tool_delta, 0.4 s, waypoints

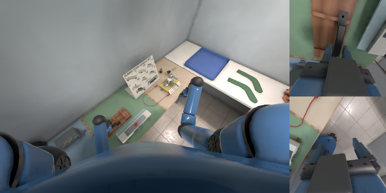R 341 716 406, 0 100 0, 100 0 10, 94. L -300 849 193, 0 100 0, 74 0 -68, 35. Base. Camera 1684, 0 86 52, 100 0 0

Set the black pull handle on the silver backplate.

R500500500 L500500510500500500477 B500500500
